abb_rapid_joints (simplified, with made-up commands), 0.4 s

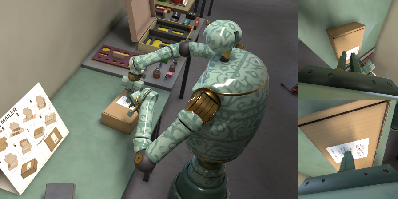R joints 75 24 -85 84 105 -80 -12, 505 -40 891, 0 34 -94, -100 -2 0, 0. L joints 33 34 -46 134 62 -103 -15, 420 85 961, 51 -37 -77, 75 -23 61, 14. Torso joints 350. Base. Camera -161 1378 2115, 29 -74 -61, -89 -43 11
T_ROB_R: MoveAbsJ [74.9,24.3,-84.7,83.5,104.7,-79.5,-11.8], v10, fine, tool0;
T_ROB_R: g_MoveTo 0.0;
T_ROB_L: MoveAbsJ [33.2,33.8,-45.7,134.3,61.8,-102.6,-14.6], v10, fine, tool0;
T_ROB_L: g_MoveTo 14.1;
Set_torso [350.2];
Set_base [0.0,0.0,0.0];

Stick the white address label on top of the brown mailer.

T_ROB_R: MoveAbsJ [76.5,26.3,-86.7,89.3,104.6,-79.3,-7.5], v60, fine, tool0;
T_ROB_L: MoveAbsJ [33.4,33.7,-45.7,134.6,62.1,-103.1,-14.2], v10, fine, tool0;
Set_torso [348.8];
Set_base [0.1,-0.1,0.0];
